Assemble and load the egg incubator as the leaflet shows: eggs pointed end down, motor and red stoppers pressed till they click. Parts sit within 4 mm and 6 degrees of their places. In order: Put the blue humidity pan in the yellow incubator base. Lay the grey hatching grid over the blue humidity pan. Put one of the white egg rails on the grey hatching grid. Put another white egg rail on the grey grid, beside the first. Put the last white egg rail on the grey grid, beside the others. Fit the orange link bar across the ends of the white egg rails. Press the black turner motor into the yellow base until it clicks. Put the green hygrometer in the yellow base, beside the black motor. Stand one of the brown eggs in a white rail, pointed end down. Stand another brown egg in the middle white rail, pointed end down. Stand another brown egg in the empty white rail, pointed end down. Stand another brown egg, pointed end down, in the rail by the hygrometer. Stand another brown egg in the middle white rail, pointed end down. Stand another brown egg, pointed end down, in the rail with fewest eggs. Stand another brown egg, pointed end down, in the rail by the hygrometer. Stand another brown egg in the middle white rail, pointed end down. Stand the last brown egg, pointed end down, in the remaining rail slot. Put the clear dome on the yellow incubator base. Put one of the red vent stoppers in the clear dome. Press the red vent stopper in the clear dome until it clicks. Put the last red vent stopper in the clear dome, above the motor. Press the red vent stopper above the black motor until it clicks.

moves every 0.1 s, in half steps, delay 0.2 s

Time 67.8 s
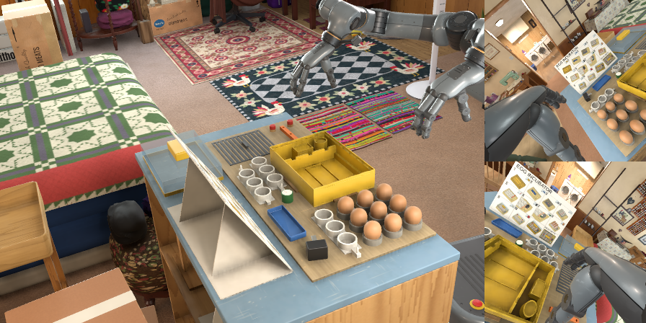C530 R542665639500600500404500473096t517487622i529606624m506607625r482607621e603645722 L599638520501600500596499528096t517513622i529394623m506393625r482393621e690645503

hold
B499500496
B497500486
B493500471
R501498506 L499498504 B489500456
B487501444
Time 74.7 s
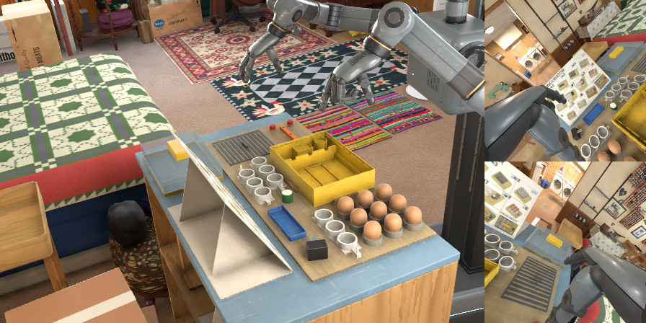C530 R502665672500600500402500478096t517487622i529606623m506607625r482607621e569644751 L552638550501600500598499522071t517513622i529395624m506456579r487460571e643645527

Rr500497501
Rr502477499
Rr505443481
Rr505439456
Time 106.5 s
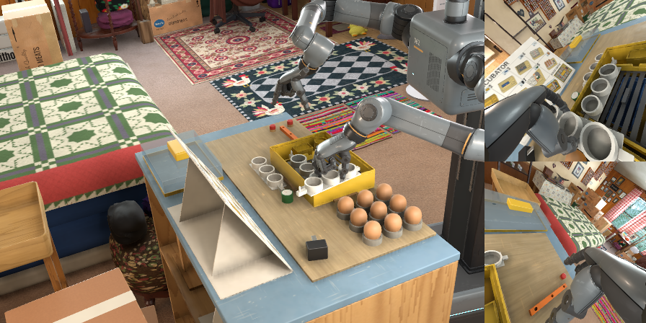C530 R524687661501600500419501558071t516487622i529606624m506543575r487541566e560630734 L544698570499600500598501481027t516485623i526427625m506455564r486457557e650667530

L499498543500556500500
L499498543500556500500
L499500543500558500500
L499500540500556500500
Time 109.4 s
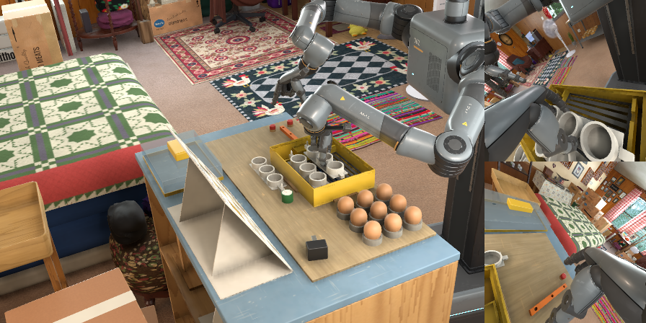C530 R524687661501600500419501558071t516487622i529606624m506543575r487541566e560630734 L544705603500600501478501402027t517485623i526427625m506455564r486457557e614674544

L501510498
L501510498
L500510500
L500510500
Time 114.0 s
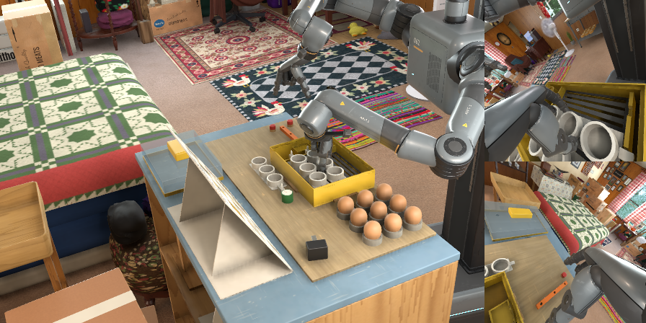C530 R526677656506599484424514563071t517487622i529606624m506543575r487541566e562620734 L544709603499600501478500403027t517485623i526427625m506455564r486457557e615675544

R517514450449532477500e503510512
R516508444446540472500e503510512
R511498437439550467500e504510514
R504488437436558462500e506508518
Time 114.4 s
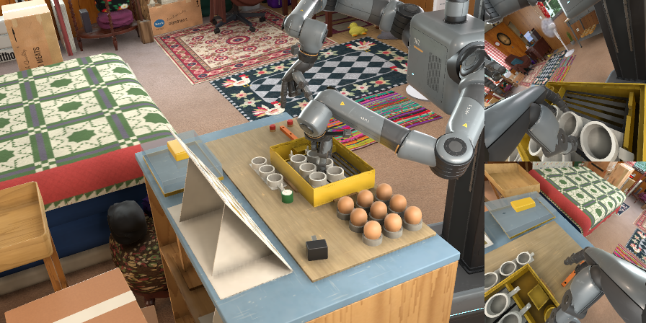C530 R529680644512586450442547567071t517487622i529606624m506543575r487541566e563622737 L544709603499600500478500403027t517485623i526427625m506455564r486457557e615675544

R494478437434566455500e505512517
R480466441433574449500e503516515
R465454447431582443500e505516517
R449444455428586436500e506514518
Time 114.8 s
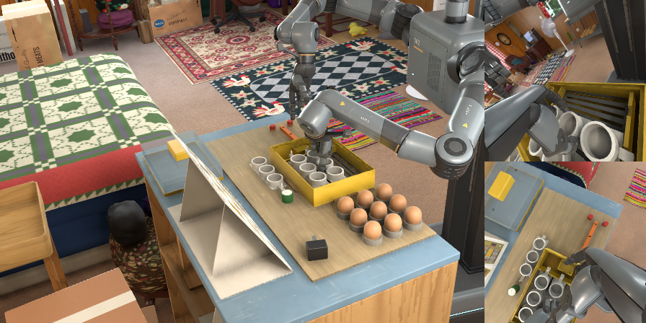C530 R529676629500550413491586550071t517487622i529606624m506543575r487541566e563624739 L544709603499600500478500403027t517485623i526427625m506455564r486457557e615675544

R436436465428588430500e505516517
R429430474426590423500e505516517
R424426483423590416500e501518508
R423428490422586412500e499518504
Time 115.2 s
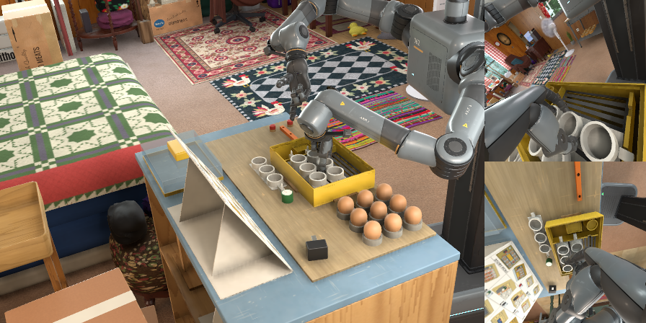C530 R515662620454513412550586487071t517487622i529606624m506543575r487541566e564627742 L544709603499600500478500403027t517485623i526427625m506455564r486457557e615675544

R428434497420582408500e497518500
R436446503420578401500
R447464506423574401500
R460484509426572398500
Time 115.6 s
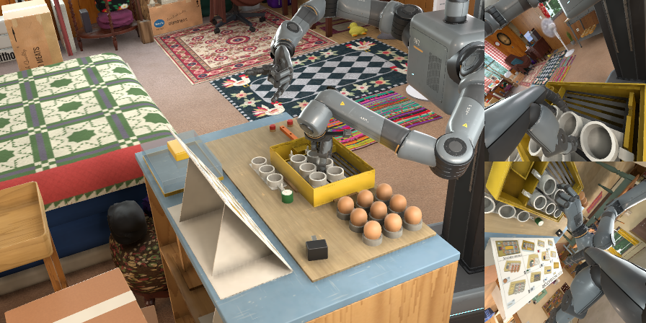C530 R498648620416517448554517418071t517487622i529606624m506543575r487541566e564629742 L544709603499600501478500403027t517485623i526427625m506455564r486457557e615675544

R472508513431568397500e490524490
R482528516439568400500e490524490
R493544522449568403500e490520484
R500552528457570410500e493510489
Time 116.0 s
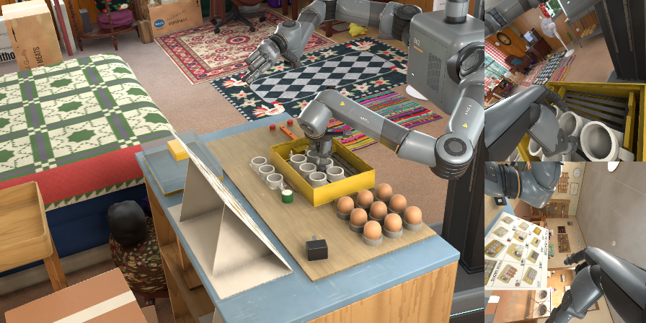C530 R490648623426561472490449415071t517487622i529606624m506543575r487541566e562633740 L544709603499600500478500403027t517485623i526427625m506455564r486457557e615675544

R507554536468570418500
R511548544479568430500
R510538551488566442500
R510526559494566452500e497480488
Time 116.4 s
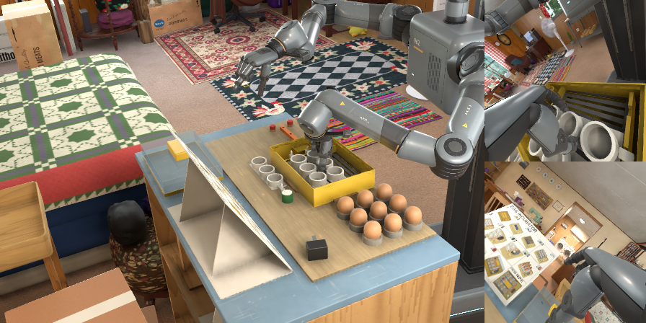C530 R491660630464591478421458455071t517487622i529606624m506543575r487541566e560634737 L544709603499600501478500403027t517485623i526427625m506455564r486457557e615675544

R509514563500564462500
R508500567504560470500
R508492567507554475500
R506482566509550479500e502470491
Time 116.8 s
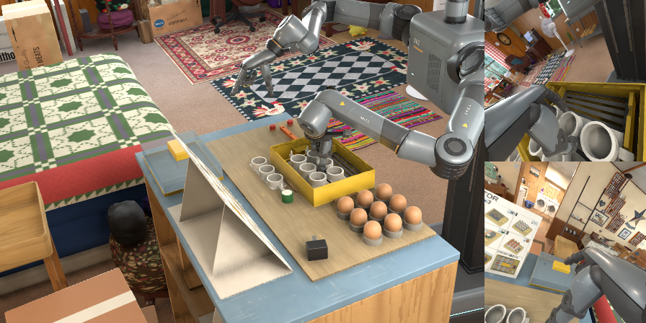C530 R494665644487598485401487501071t517487622i529606624m506543575r487541566e560630736 L544709603499600500478500403027t517485623i526427625m506455564r486457557e615675544

R507478562510546485500e503468492
R508476555510540490500e503472492
R508476547509536492500
R507478539508530493500
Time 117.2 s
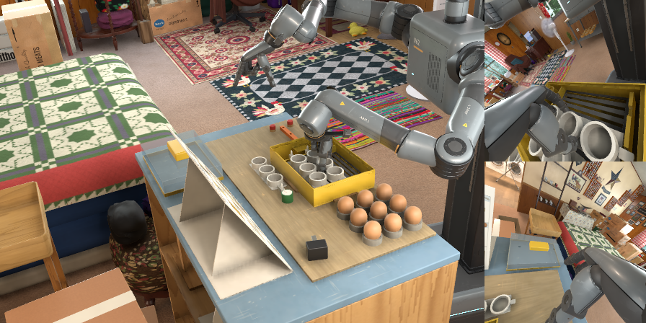C530 R496662658496600493407499536071t517487622i529606624m506543575r487541566e561625735 L544709603499600501478500403027t517485623i526427625m506455564r486457557e615675544

R508480532507522495500
R507484523505516497500
R505488517504512498500
hold
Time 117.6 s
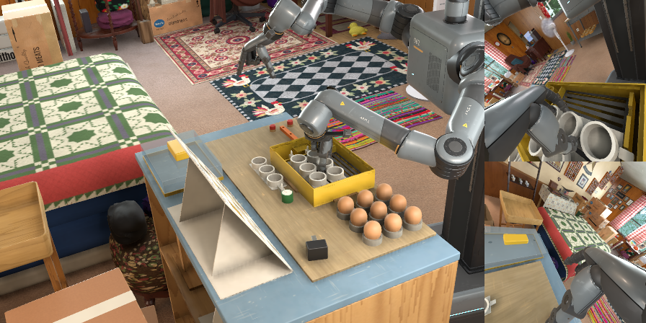C530 R498658666500600498416501555071t517487622i529606624m506543575r487541566e561622734 L544709603499600501478500403027t517485623i526427625m506455564r486457557e615675544

R502498501
hold
hold
hold
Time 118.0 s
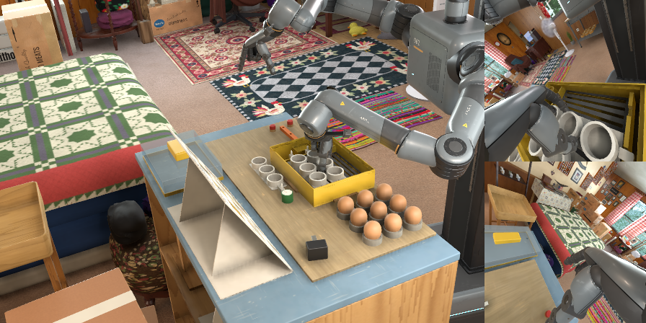C530 R498657667500600499418500558071t517487622i529606624m506543575r487541566e561622734 L544709603499600501478500403027t517485623i526427625m506455564r486457557e615675544

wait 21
R501512486501500498500t500512502i499495502 Lt501493500i499507499
R502526468t500517502i499489502 L500502500t501500500i500501500
R504546447500502500500t500517501i499489501 Lt500501500i500499500
R504562427t500511500i499489500e478520447 Lt500501500i500498500
R506574415500502500500t500504499i499491499e476524430 L500502500t500502500i500498500
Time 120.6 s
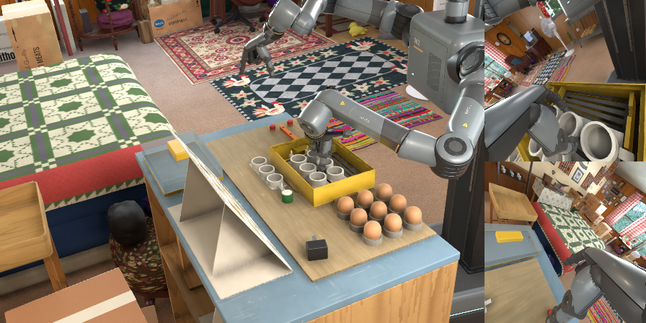C530 R499660663501600500418501558054t517500624i528598626m506543575r487541566e559624729 L544709603499600500478500403029t517486623i526426625m506455564r486457557e615675544

R505576410502502501500t500505500i500498500e478530421 L500498500t500503500i500498500
R506578408502502501500t500509500i499493500m500500498r500500499e483532418 L501480498t500505500i500494500m500501504r500501504
R506576408500502500500t500501500i500497500m500501500r500500501 L499462494500498500500t500502500m500501507r500501505
R507578411t500503500i499495500r500499500 L497456478500484500500m500502507r500501505
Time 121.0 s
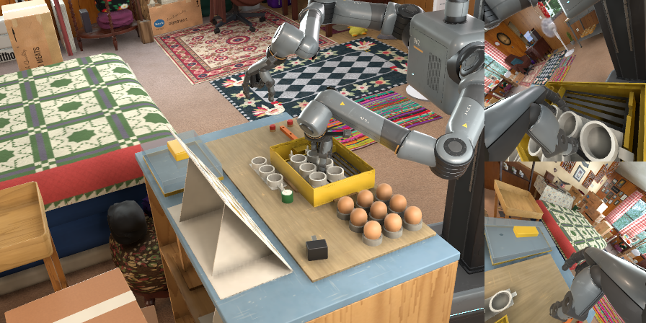C530 R500676645501600501419500559042t517508623i527589625m506543575r487541566e554630712 L544708603499600500478500403033t517488623i526423625m506455564r486457557e615675544

R507578411499502502500t500495500i500499500m500500501r500500501 L493462454500470500500m500500506r500501505
R507574414499502502500t500497500 L489476433501456498500m500499505r500501505
R507566424i500501500 L486488418501448498500r500501504
R504550450 L487496413500444500500
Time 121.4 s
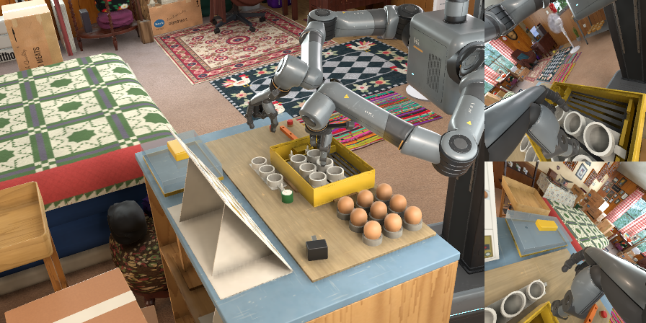C530 R501693625501600501420500560038t517510624i527584625m506544575r487540566e554639692 L543700596499600500493500400036t517490623i527418625m506457572r487459563e619671540

R502536478 L486496415500444500500m500500501
R500518497 L485494416500446500500r500500501
R499506502 L483494415498444499500e545478479
L486496415498444499500
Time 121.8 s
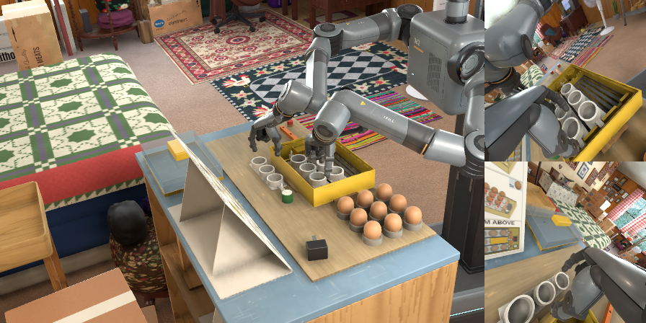C530 R502703616501600501420500561040t517508623i527585625m506544575r487541567e556644685 L540699577500600501534501406036t517490623i527418625m506456575r487460566e631669534

R500500500500502500500 L488496419500448500500
L491498450500468500500
R500498500500500500500 L497500485
L500500500
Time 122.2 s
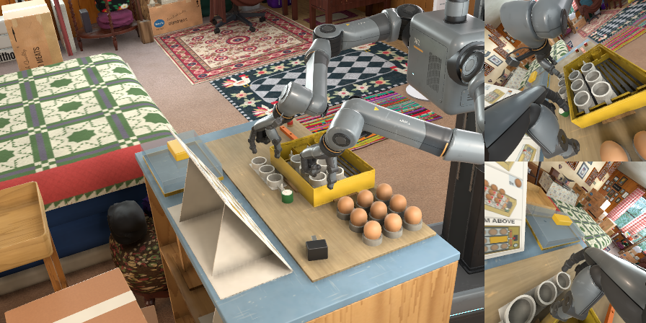C530 R502703616501600501421500561040t517508623i527585625m506544575r487541567e557644685 L537698560501600501568500426036t517490623i527418625m506456575r487460567e637665531

L502500501499500502500
L502500501
hold
L499498502
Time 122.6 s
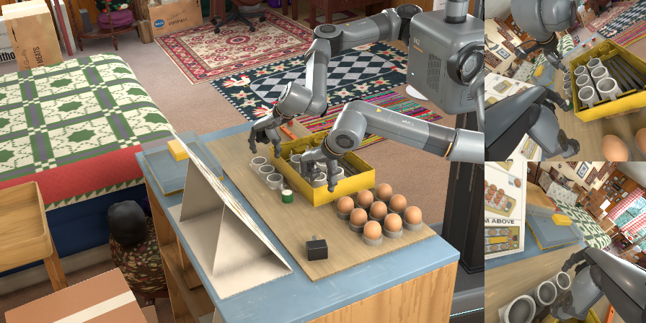C530 R501703616501600501421500561040t517508623i527585625m506544575r487541567e556644685 L537698559500600500569500428036t517490623i527418625m506456575r487460567e638665531

hold
R500510500 L499498492500494500500
R497528498e503504492 L496498476500484500500
R498544496499500502500e503514492 L492498455500472500500
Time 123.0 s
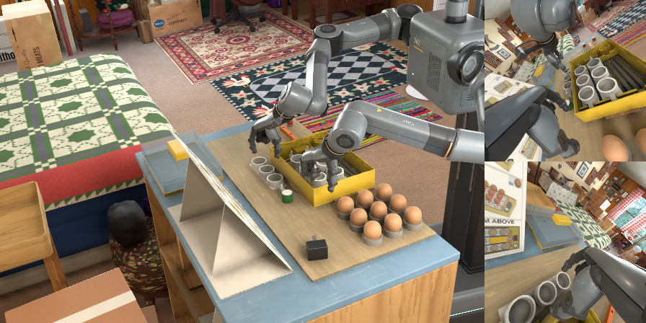C530 R501703616501600501421500561040t517508623i527585625m506544575r487541567e557645684 L536698559500600500569500428036t517490623i527418625m506456575r487460567e638665531

R497552498 L488498434500460500500
R498554499t500505500i499496500 L487496423500452500500
R500546500 L487496423500450500500
R500532500i499496500 L485494422500448500500
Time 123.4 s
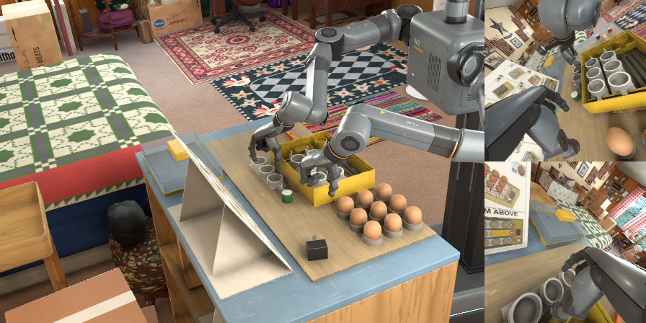C530 R501713615500600500421500561040t517508623i527585625m506544575r487541567e558649682 L534698548501600500585500447036t517490623i527418625m506456575r487460567e641663530

Rt500503500i499495500 L485496422500448500500
Ri499495500 L487496423499450502500
R500500503t500502500i499495500 L487496423499450502500
Rt500497500i499494500 L488496432499456502500
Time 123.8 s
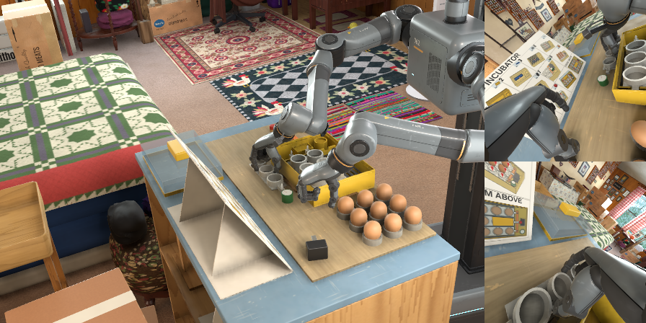C530 R501719615500600500421500561033t517512623i526579625m506544575r487541567e558651682 L531697531501600501598500482036t517490623i527418625m506456575r487460567e642662529

Rt500497500i499494500 L490498451497468500500
Rt500503500i500497499 L494498472498480499500
Rt501510499i500493498m500500498r500500498 L499498489
Rt501515499i499490498m500500497r500500497
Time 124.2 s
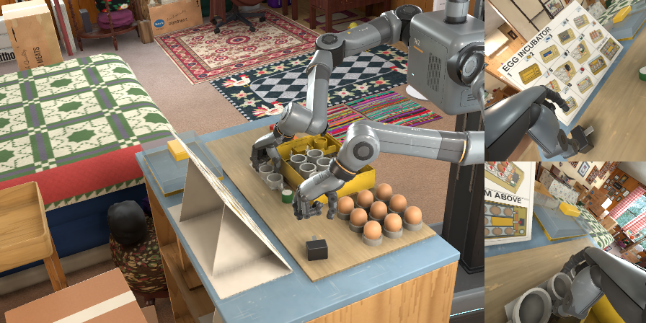C530 R501719615500600500421500561032t517510623i526574625m506544575r487541567e558651682 L528696518500600500599500511036t517490623i527418625m506456575r487460567e641661529

Rt501514499i499488498
Rt501514499i499487498m500500497r500500497
Ri499486497m500500497r500500497 Li500498500
Rm500500497 Lt500505501i501492501m500499511
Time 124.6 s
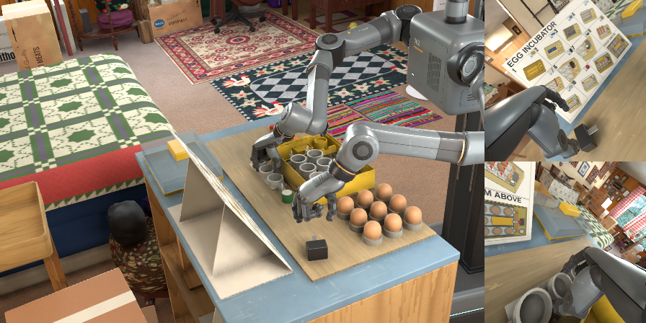C530 R501719615500600500421500561028t516514623i526574625m506544572r487541564e558651682 L528696517501600500599499513036t517490623i527418625m506456575r487460567e641661529

Rm500500497r500500497 Lt500513501i501486501m500486534
Lt500519499i502480499m500456547
Rm500500497r500500497 Lt501518497i501486498m500442537
Li501490498m500451517
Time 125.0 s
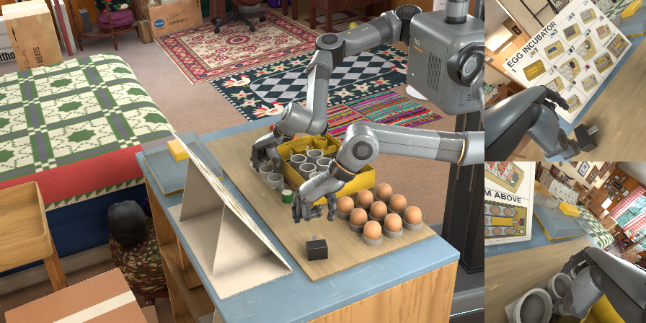C530 R501719615500600500421500561028t516514624i526573625m506544568r487541561e558651682 L528696517501600500599499513052t516498624i528407626m506452598r487460567e641661529

Rt502514498m500500497r500501498 Lt500506499m500476502
Lm500490499
hold
R500498500m500501498r500501499 L500502500t500492502i500504501m500501500
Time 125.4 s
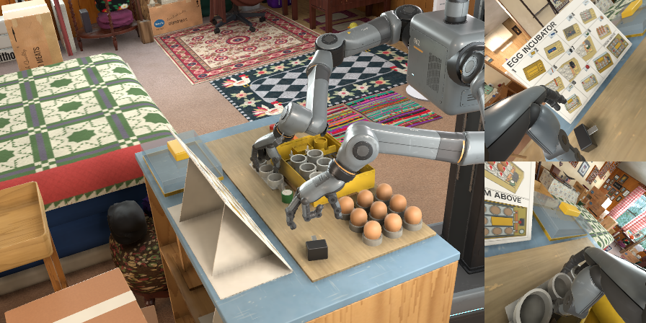C530 R501719615500600500421500561028t516514624i526573625m506544565r487541558e558651682 L528696517501600500599499513096t517513622i529394624m506397625r487460567e641661529

R500484500 L500516500t500487502i499511501m500508500
R500464500 L502534501t500483501i499515501m500512500
R500434500 L503542500t500487500i499513500m500512500
R503412500e493450509 L503540500t500491500i499510500m500512500
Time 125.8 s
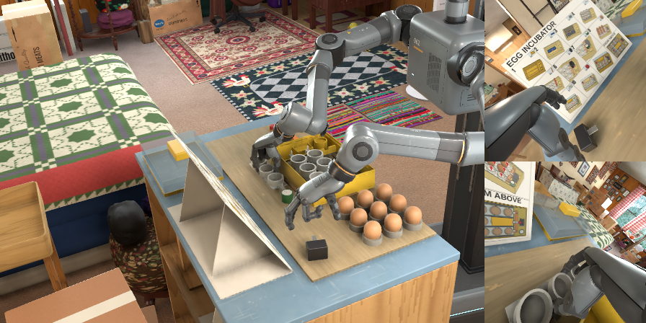C530 R501717615500600500421500561028t516514623i526573625m506545563r486542557e558650683 L528698517500600500599499513087t517504624i528402625m506399625r487460567e641663530

R508422499500494500500 L502526501499500502500i500505500m500505500
R517448498500486500500 Li500503500m500505500
R521472499501470498500 Lt500496500m500500499
R522484497501456498500 Lt500492500i500502500m500502500r500500498
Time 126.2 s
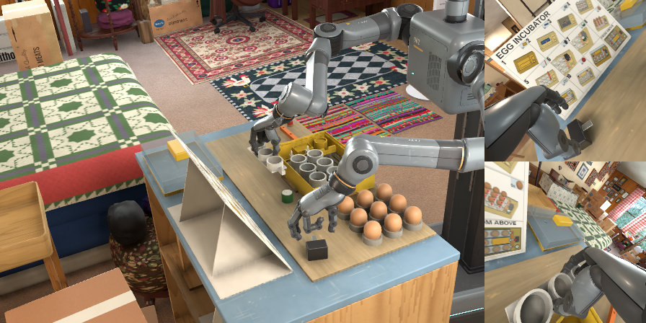C530 R502701615500600500419500558028t516514623i526573625m506545563r486542557e556641686 L529706517500600500599500513064t517493624i527414625m506411625r487460567e642664530

R528494497500448500500 L500498500t500501500i500501500r500500499
R534498496500444500500 Lt500502500m500503501r500501500
R535498497500444500500e494488556 Lm500502500r500500501
R535498497500446500500t504514498e496486553
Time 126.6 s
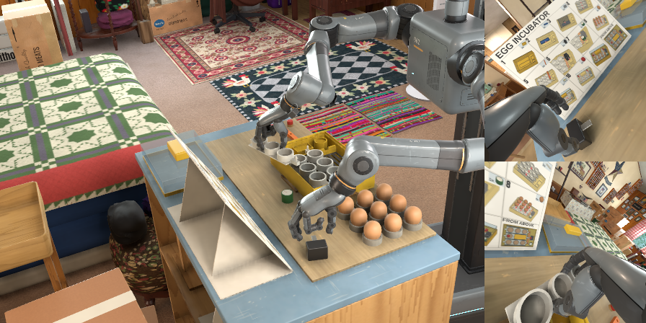C530 R508698614500600501404500529028t516514623i526573625m506545563r486542557e554639697 L529705517500600500599500513059t517489624i527415625m506413625r487460566e642664530

R534498496500446500500e498488547
R534500496498446499500
R535500497498446499500
R534498496498446499500
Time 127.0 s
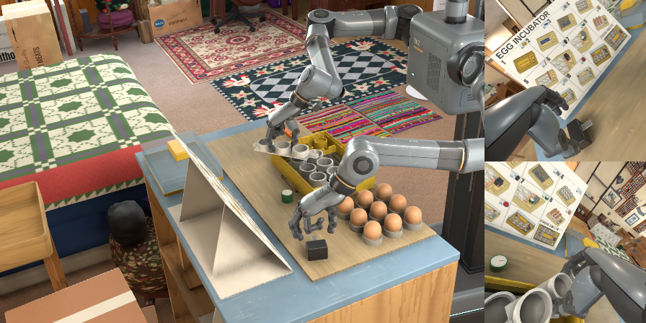C530 R515698613499600501401499487029t517514623i526573625m506545563r486542557e553637708 L529705517500600500599500513060t517491624i527415625m506415624r487460567e642665530

R534500496501446498500
R535500495501446498500
R535500495498446499500t501514498e505492529 L500500500
R535500497498444499500e505488532
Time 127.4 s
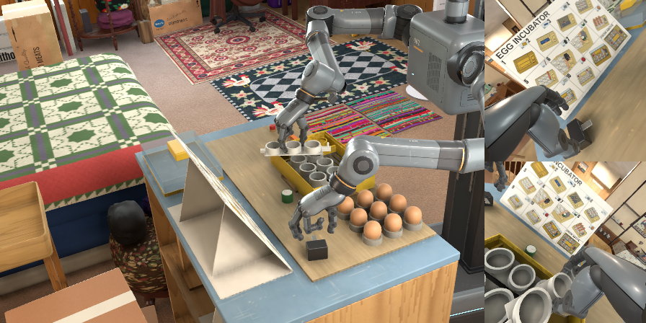C530 R523698612500600501414500449029t517514623i526573625m506545563r486542557e554637716 L529705517500600500599500513060t517491624i527415625m506415624r487460567e642665530

R534498499498446499500e505488522
R534498496498446499500 Le501496498
R535500495500446500500
R535498495500444500500
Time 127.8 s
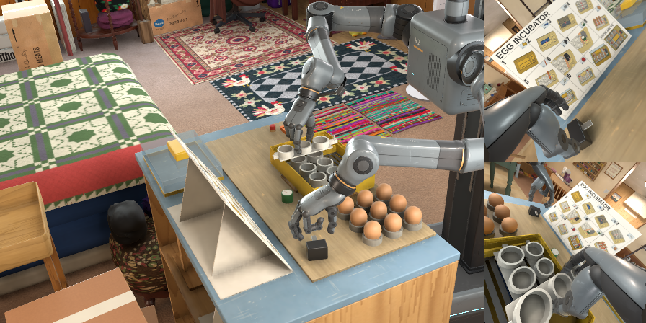C530 R530698611500600500442500419029t516514623i526573625m506545563r486542557e555635721 L529706517500600500599500513060t517491624i527415625m506415624r487460567e642665530

R535500497500446500500
R534498496500446500500
R534498496501446498500
R535498495501444498500
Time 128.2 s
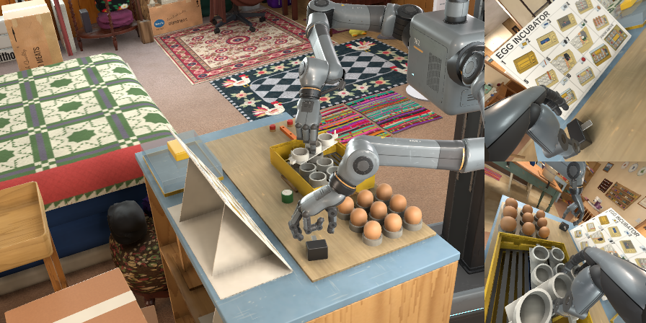C530 R538698610499600500480500402029t516514623i526573625m506545563r486542557e555633722 L529705517500600500599500513060t517491624i527415625m506415624r487460567e642664530

R534500496500444500500
R534500496500444500500
R535500497500446500500
R534500496500446500500e495516471
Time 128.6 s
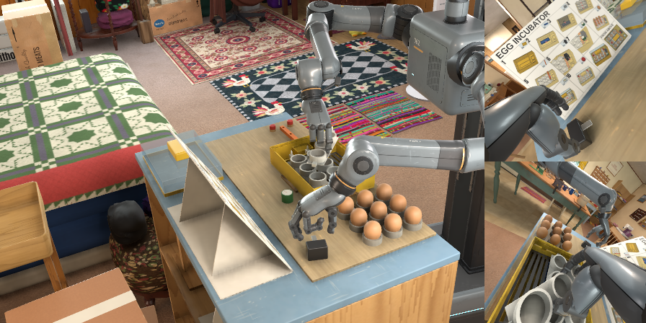C530 R545698609500600501521501402029t516514623i526573625m506545563r486542557e554636718 L529705517500600500599500513060t517491624i527415625m506415624r487460567e642664530

R534500496500444500500
R535500495500444500500
R531504496501448498500
R527506496501452498500
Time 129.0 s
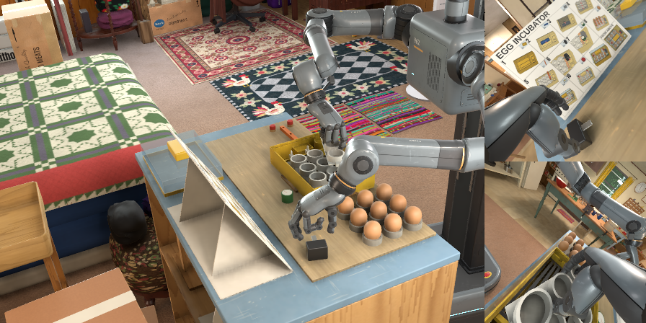C530 R553698608500600500559500419029t516514623i526573625m506545563r486542557e553641712 L529705517500600500599500513060t517491624i527415625m506415624r487460567e642664530

R520516498500466500500
R511524499
R504518501
hold
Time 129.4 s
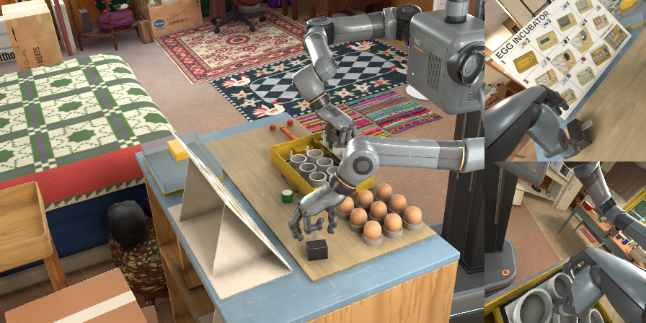C530 R558701607500600500580500440029t516514623i526573625m506545563r486542557e553645706 L529705517500600500599500513060t517491624i527415625m506415624r487460567e642664530

R499500502
R500500500
hold
R500504500502500501500
R499508502
